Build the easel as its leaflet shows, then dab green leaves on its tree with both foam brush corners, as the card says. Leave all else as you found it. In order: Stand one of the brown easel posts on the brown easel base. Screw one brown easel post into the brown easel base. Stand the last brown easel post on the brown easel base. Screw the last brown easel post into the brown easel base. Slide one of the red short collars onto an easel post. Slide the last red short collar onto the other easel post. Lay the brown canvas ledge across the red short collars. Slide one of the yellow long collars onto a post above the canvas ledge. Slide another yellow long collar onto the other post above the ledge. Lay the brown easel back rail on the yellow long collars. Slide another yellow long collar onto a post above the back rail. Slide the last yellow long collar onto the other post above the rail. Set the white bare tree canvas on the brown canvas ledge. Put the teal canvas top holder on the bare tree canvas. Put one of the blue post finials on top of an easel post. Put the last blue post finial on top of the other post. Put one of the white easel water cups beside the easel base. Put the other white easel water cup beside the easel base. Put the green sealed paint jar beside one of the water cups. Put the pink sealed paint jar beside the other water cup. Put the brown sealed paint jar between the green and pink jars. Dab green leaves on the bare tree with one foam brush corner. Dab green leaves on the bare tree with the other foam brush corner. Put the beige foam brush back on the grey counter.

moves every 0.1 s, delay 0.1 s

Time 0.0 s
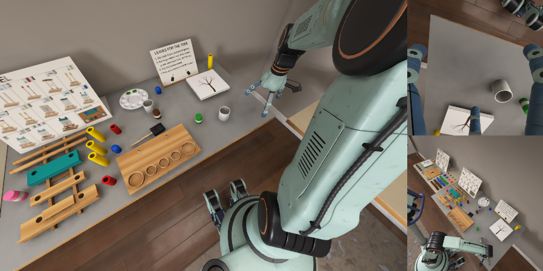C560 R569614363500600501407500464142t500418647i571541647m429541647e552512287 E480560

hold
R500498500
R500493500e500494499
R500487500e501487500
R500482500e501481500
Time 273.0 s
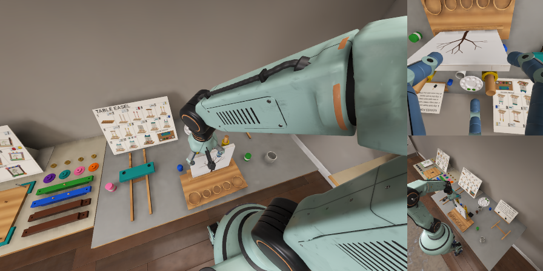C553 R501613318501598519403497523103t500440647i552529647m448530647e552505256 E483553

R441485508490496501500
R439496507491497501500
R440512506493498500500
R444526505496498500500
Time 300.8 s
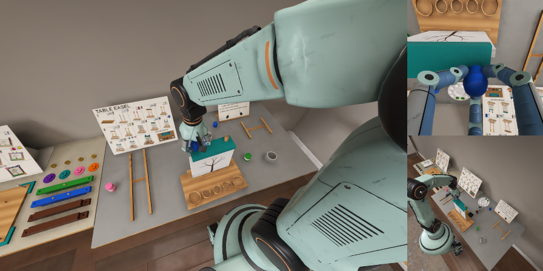C553 R493612323499600501401499517026t500480646i518510646m481511646e543506266 E483553

R500504500
R500502500
hold
R500500500
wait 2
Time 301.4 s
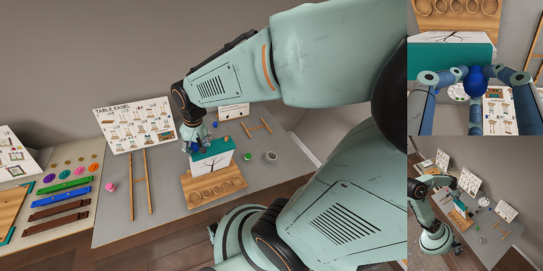C553 R493613323499600501401499517026t500480646i518511646m480512646e543506266 E483553

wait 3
R500500500t500507497i491495496m509495496
Rt500503499i496498499m503498499
Rt500499500i501500500m499500500
Rt500497500i503501500m498501500
R500500500t500495500i504502500m496502500
Rt500492500i506503500m494503500
Rt500494500m496502500
Rt500497500i503502500m499501500
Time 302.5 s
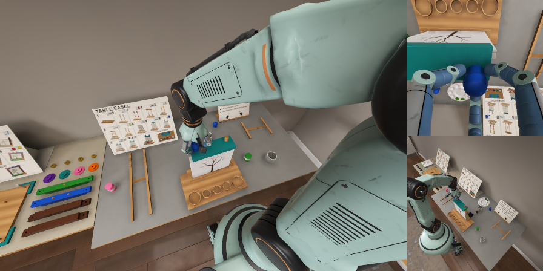C553 R493613323499600501401499517034t500476647i521512647m478513647e543506266 E483553

R500498500t500496500i504503500m497502500
R500489500
R499480500
R500473500
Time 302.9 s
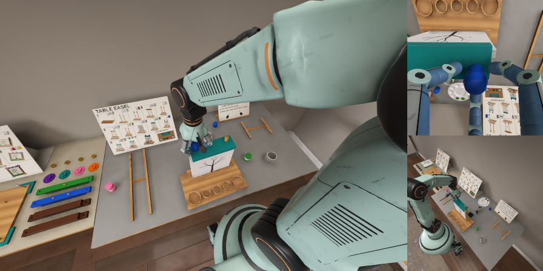C553 R493611323499600502401499517046t500469647i527516647m473516647e544506265 E483553

R500471502i501500500
R503479510
R506490521
R509498536
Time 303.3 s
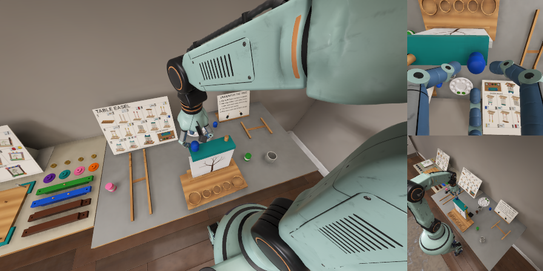C553 R493600325499600502401499516049t500468647i528516647m472516647e546506263 E483553

R512503549
R515510557
R517517560
R518526558
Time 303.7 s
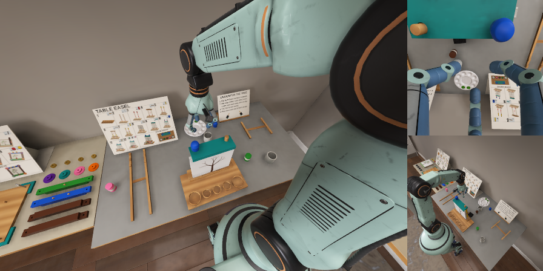C553 R499601345499600501401499516049t500468647i528516647m472516647e540508274 E483553

R517534555
R515541550
R514546547
R514548546
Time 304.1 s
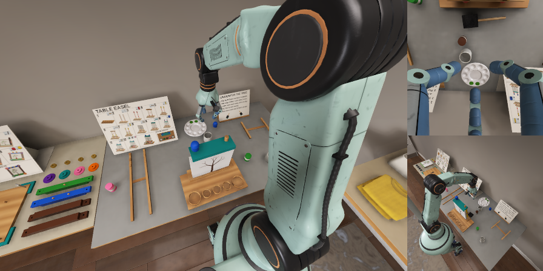C553 R506615369499600501401499516049t500468647i528516647m472516647e535517295 E483553

R513548546
R513547547501503500500
R513547547501506500500
R513548547501509500500
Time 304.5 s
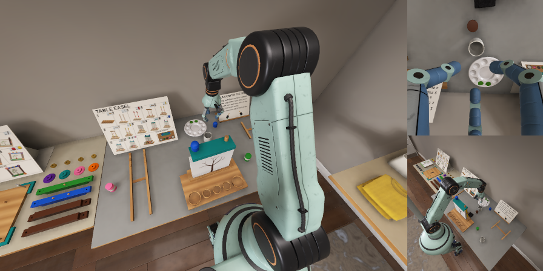C553 R511635389499600500402499518049t500468647i528516647m472516647e533532316 E483553

R513548545501510499500
R514550543501511499500
R515550541501512500500
R513548535501511500500
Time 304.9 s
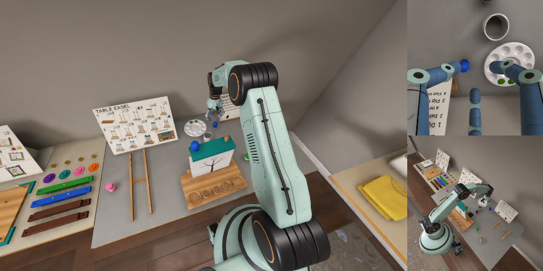C553 R517656409500600500405500532049t500468647i528516647m472516647e533555334 E483553

R510544528501509500500
R506534517501506500500
R503525509501504500500
R500513504
